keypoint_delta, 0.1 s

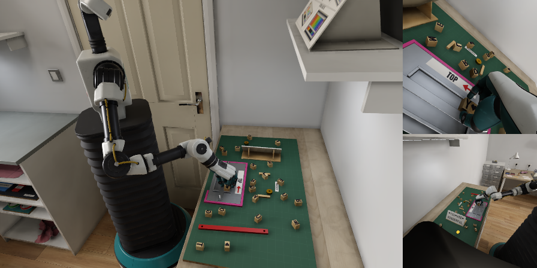R 47 746 788, 1 100 0, 98 -1 -21, 16, tips 16 26 124, 15 69 125, 7 45 63, -10 43 56, -22 41 51. Base. Camera 789, -4 52 85, 100 9 0

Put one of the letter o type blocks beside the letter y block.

R500500500495500501504500499t500499500i500500500m500499507r500497505l501497504 B500500500
